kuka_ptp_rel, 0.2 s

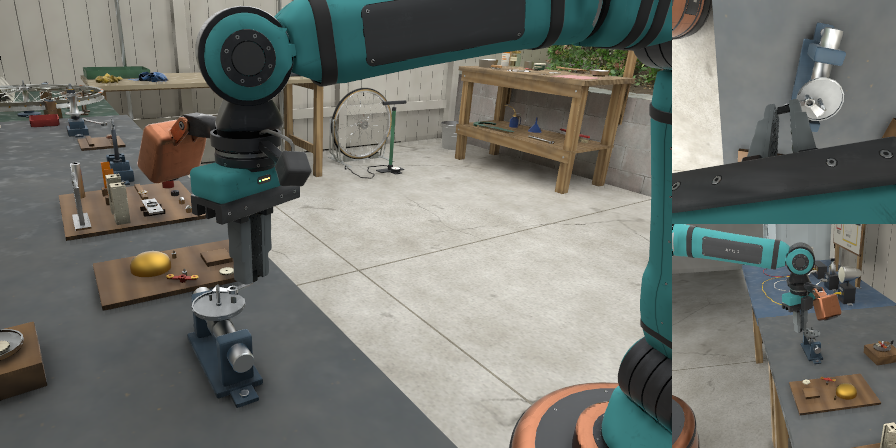R joints -46 11 88 0 80 54, 554 514 103, 0 0 -100, 14 99 0, 14. Camera 230 903 356, 46 -81 -37, -87 -50 2

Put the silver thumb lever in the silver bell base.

PTP_REL {A1 0.01, A2 -0.01, A3 0.49, A4 0.00, A5 -0.48, A6 -0.01}
GRIP(8.6)
